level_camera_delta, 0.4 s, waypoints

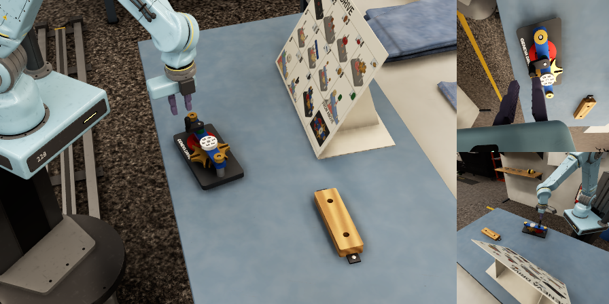R -164 918 1213, 0 100 0, 92 0 39, 23. Camera 1064, -5 66 75, 100 7 0

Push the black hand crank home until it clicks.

R443456519499499500549
